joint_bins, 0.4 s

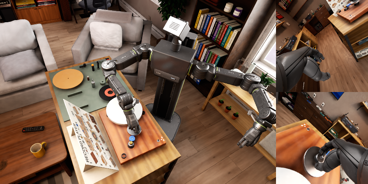R joints 83 32 -86 90 82 -52 3, 570 -24 96, 0 1 -100, 57 82 1, 30, tips 12 16 105, 20 60 106, 5 59 105, -9 36 48, -18 35 43. L joints 83 102 -77 88 112 -66 -37, 401 567 175, 0 0 -100, -94 35 0, 43, tips 12 -12 104, 20 -67 105, 5 -67 105, -8 -34 56, -18 -33 50. Torso joints 647. Base. Camera 1131 220 1067, -63 -27 -73, -45 89 6

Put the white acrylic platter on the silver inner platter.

130 129 129 129 130 126 128 110 129 130 128 128 128 127 128 128 128 128 127 132 128 127 131 128 128 128 128 128 128 128 135 128 128 128 128 128 128 128 128 128 128 128 128 128 128 128 128 128 128 128
